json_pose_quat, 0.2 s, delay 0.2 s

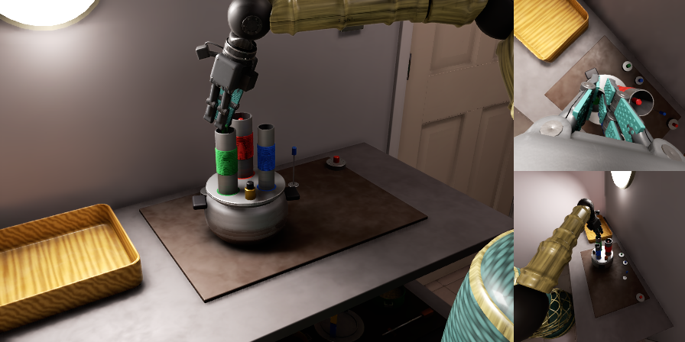R 766 30 313, 35 11 -93, 29 -96 -1, 11. Base. Camera -68 653 702, 67 -59 -45, -66 -75 -2
{"arm": {"position": [0.766, 0.030, 0.313], "rotation": [0.030, -0.972, -0.144, -0.185], "gripper": 0.011}, "base": [0.000, 0.000, 0.000]}

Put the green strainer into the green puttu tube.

{"arm": {"position": [0.766, 0.030, 0.307], "rotation": [0.030, -0.972, -0.144, -0.184], "gripper": 0.000}}
